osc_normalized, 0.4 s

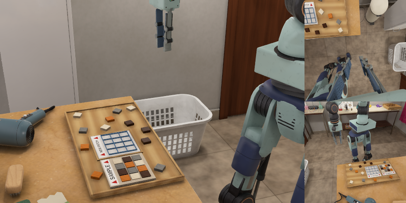R 229 -384 199, 0 0 -100, -15 -99 0, 34. Base. Camera 1099 660 653, -55 -70 -44, -79 62 0

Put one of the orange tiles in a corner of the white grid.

[0.545, 0.205, -0.102, -0.006, -0.006, -0.135, 0.56, 0.000, 0.000, 0.000]
